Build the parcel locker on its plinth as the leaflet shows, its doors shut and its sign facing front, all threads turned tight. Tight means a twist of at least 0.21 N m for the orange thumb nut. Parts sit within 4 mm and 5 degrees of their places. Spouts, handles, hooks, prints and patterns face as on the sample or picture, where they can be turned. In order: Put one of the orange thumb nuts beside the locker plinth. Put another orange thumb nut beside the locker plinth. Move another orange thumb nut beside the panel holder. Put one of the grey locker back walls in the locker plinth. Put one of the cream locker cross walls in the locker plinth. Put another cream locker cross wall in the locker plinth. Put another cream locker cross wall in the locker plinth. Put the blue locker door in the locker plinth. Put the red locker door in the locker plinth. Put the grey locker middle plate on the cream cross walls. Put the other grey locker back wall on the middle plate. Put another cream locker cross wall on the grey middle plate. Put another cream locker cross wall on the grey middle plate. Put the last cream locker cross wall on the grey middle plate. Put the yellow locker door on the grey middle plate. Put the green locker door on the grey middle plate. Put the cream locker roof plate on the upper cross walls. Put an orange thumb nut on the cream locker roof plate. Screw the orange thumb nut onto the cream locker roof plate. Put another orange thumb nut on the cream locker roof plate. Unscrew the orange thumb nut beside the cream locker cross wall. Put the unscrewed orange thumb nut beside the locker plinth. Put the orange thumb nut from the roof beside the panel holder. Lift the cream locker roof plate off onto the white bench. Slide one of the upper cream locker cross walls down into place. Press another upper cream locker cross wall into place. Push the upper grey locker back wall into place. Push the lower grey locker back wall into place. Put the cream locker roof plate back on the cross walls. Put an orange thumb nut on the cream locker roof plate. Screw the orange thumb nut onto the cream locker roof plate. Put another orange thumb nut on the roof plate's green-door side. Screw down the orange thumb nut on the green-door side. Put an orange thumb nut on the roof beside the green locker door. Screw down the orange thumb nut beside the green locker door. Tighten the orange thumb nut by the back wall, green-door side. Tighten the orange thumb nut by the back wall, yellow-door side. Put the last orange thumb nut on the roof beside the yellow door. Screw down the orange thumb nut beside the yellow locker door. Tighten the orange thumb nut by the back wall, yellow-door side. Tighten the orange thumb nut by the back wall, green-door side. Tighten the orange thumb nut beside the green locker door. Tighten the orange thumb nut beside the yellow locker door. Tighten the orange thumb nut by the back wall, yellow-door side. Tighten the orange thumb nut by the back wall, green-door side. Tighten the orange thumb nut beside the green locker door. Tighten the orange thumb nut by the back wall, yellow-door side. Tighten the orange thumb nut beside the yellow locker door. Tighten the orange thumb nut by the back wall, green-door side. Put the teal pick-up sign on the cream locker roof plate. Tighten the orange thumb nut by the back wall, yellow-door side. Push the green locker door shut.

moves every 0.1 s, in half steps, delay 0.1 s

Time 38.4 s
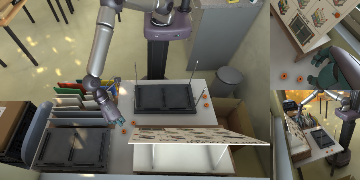C556 R472680333513598513548505412029t515525624i524569625m506569625r490540566l479539559e474579419

R502448502e500452498
R500448502e500450498
R500446502e500448498
R502444502e500446498
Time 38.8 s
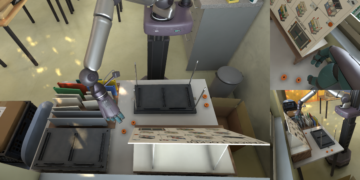C556 R472671333513598513548505412029t515525624i524569625m506569625r490540566l479539559e474570419

R502442502e500446498
R502442502e500446498
R502446502e500448498
R502458502e498456496
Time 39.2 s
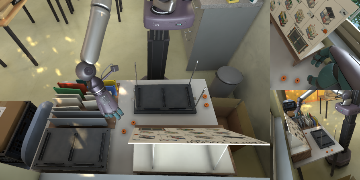C556 R472661333513598513548505412029t515525624i524569625m506569625r490540566l479539559e474561419

R502476502
hold
hold
hold
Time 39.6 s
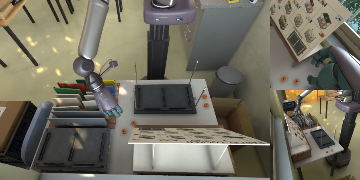C556 R472658333513598513548505412029t515525624i524569625m506569625r490540566l479539559e473557419

hold
hold
hold
B499498500
B495490501
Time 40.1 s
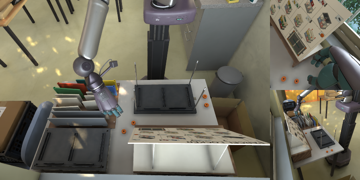C556 R472658333513598513548505412029t515525624i524569625m506569625r490540566l479539559e474557419

B488478501
B481465502
B476455502
B473448503
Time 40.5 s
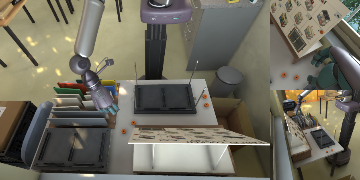C556 R464657339513598513548505413029t515525624i524569625m506569625r490540566l479539559e461557426

B471445504
B471446504
B474450503
B478458502
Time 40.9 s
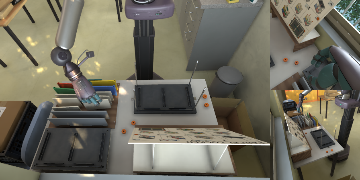C556 R442657351513598513549505413029t515525624i524569625m506569625r490540566l479539559e440557438

R504498500 B483468502
B490481501
hold
hold
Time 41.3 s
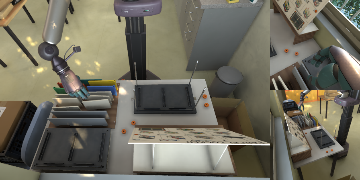C556 R431657358513598513549505413029t515525624i524569625m506569625r490540566l479539559e431557443

hold
hold
hold
hold
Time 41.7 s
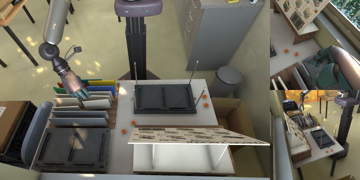C556 R432658357513598513549505413029t515525624i524569625m506569625r490540566l479539559e431557443

hold
hold
R488516496498508502500t500502500i500498500m500497500
R472536489496518506500t500505500i500495500m500495500
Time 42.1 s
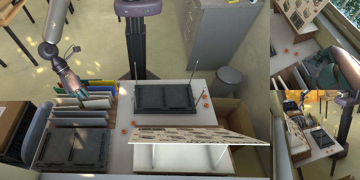C556 R432657357513598513549505413029t515525624i524569625m506569625r490540566l479539559e431558443

R452560481496528508500m500495500
R441574473494536512500t500504500i500495500m500495500
R433586471494540512500t500504500i500496500m500496500
R431590469492542514500t500504499i500498499m500498499
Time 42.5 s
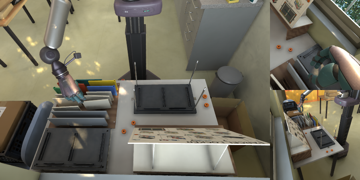C556 R423668353510599509534505406018t515530624i524563625m506563625r490540566l479539559e430565441

R431592471492544514500t500502500i500499500m500499500
R435594471492542514500t500505499i499497500m500496499
R441596473492540514500t500498500i500502500m500501500
R448594477494534512500t500506498i499497499m500497499r500500499l500500499
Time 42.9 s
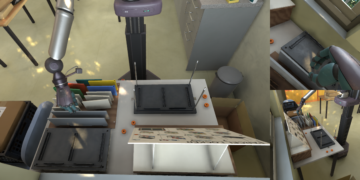C556 R411683348505600503510503401011t516534624i523560625m506560625r490540566l479539559e430578437

R464582483496524508500t499498501i500501500m500502501r500500501l500500501
R476566490
R490540496r500500501l500500501
R496520500
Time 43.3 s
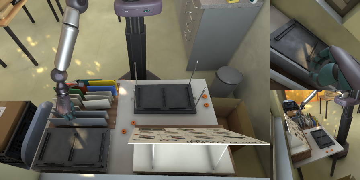C556 R405697345501600501497501400013t515533624i523561625m506561625r490540566l478539560e432591434

R502504502498500502500
R502500502
hold
hold
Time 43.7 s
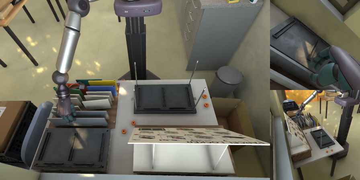C556 R404699345500600500497500400014t515532625i523561625m506561626r490540566l478539560e432592434

R502508500
R502518500
R502526500
R502526500
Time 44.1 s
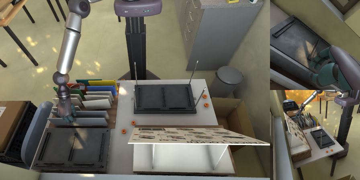C556 R404701344500600500497500400014t515532625i523561625m506561626r490540566l478539560e433593434

R502526502
R502522502
R502514504
R502506502
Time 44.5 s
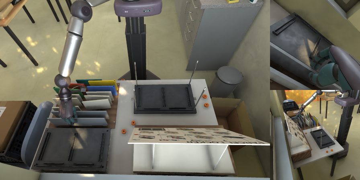C556 R404706344500600500497500400014t515532625i523561625m506561626r490540566l478539560e434599434

hold
hold
hold
Rt500506500i500496501m500494500
hold
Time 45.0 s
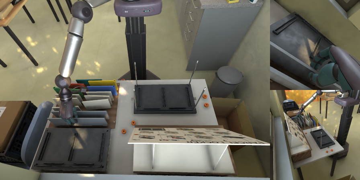C556 R404706344500600500497500400014t515532625i523561625m506561626r490540566l478539560e434600434

Rt500506500i500495500m500494500
Rt500502499i500493499
Rt500500499i500493499m500499499
Rt501507498i500497499m500496498r500500499l501500499
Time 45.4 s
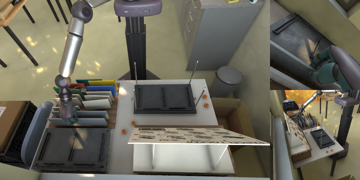C556 R404706344500600500497500400005t515536625i524556626m506556626r490540566l478539560e434600434

Rt501514496i499497498m500495497r500500497l501500497
Rt502518494i499496497m499494497
R502484502t502516495r500500497l501500497
R502460502t502514495i498494498m499493497r500500497l501500497
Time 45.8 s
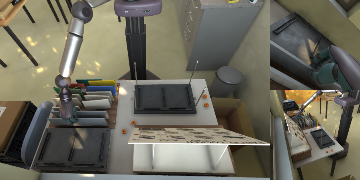C556 R405706344500600500497500400003t515538624i524556625m506556625r490540563l479539557e434599434

R510428502r500500497
R528404505r500500497l500500498
R558398509r500500497l500500498
R590410512
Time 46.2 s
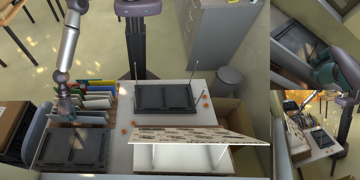C556 R407695344500600500497500400003t515538624i523556626m506555625r490540560l479539554e432589434

R612426514i499492497r500501497l500501498
R624438514
R628446516
R632450517500500502500
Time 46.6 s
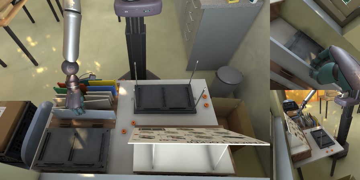C556 R427682346500600500497500400003t515538624i524556626m506555625r491540557l479540552e437565434

R632454517t501513496r499501499l500501499
R632456515
R632458516
R632460516r500502499
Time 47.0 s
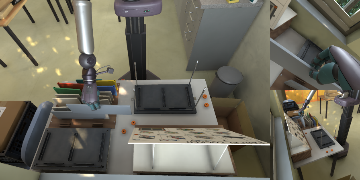C556 R449675349499600499497499400003t515538625i524556625m506555625r490541556l478541551e449553431

R634460517
R632462516502500502500
R634464517
R632466516
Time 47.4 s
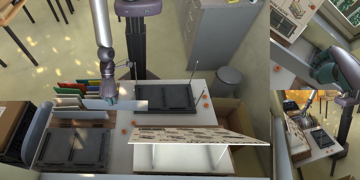C556 R472668351498600500497500400003t515538625i524556625m506555625r490543556l478541551e467543427

R632470516e618464494
R630474516
R630480516
R630486514500500502500
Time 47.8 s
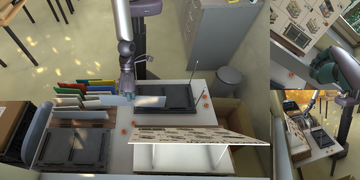C556 R494664354498600500497500400003t515538625i524556625m506555625r490543556l478541551e486537427

R630494514
R628504516
R622518516500500502500
R614534516
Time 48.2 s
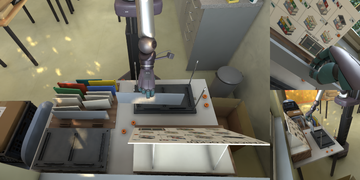C556 R516665356497600500496500400003t515538625i524556625m506555625r490543556l478541551e510537429

R604552512e602550500
R590568512e574564487
R570586509e546574475
R550598509e527584466
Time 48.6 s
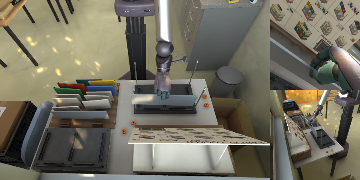C556 R531674357496600501496500400003t515538625i524556625m506555625r490543556l478541551e523544429

R530600511e507584462
R516596516e493580462
R506578524t500514495i499494498m500492496l500501500
R501554534
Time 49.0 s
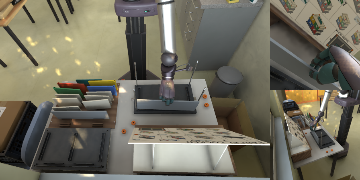C556 R536692359496600501497501400003t515538625i524556625m506555625r490543556l478542551e525560422

R501528532
R500510524
hold
hold
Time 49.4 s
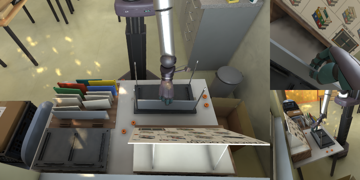C556 R537696363496600500497500400003t515538625i524556626m507555625r490543556l478542551e523562420

hold
R498498502
hold
hold
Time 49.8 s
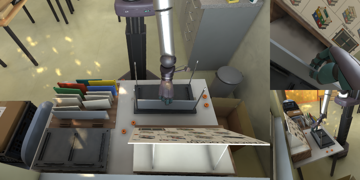C556 R537696363496600500497500400003t515538625i524556626m507555625r490543556l478542551e523562420

R496498502
hold
hold
hold
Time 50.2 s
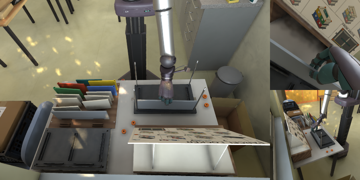C556 R536696363496600500497500400003t515538625i524556626m507555625r490543556l478542551e523562420

R496500512496498500500
R498500520494496502500
R498500522494496502500
R500500516494496500500
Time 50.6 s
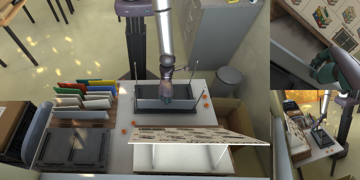C556 R536697365496600498498498400003t515538625i524556626m507555625r490543556l478542551e521562419

R498504510
R498508506
R498512504
R500512502
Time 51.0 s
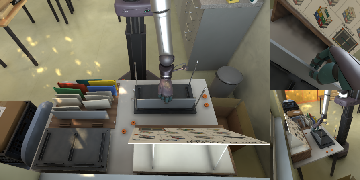C556 R536698366496600496499496400003t515538625i524556626m507555625r490543556l478542551e520564418

R502510502
R506508502
R504506502t501513496
R500506502500500498500
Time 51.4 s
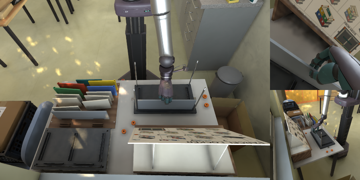C556 R537700366496600496499496400003t515538625i524556626m507555625r490543556l478542551e521566418

R496506502500500496500
R492508502
R492508502498500496500
R492506502498500496500
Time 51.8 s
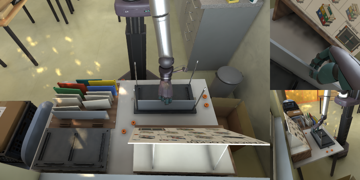C556 R536702366498600496499496400003t515537625i524556626m507555625r490543556l478542551e519567417

hold
R496500502
hold
hold
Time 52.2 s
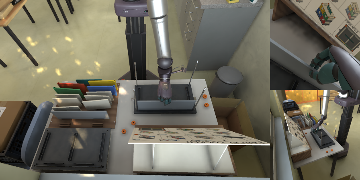C556 R536703366499600496499496400004t515537625i524556626m507556626r490543556l478542551e517568416

Rt501510497i499496499m499493497
Rt500504499i500499500m499498499
Rt500499500i500501500m500501500
Rt500497500i500503500m500503500
R498500504t500495500i500505500m501505500
Ri500505500m500506500r500498504l501498503
Ri500502500m499503500r500499504l500499503
R498498502r500498507l500499504
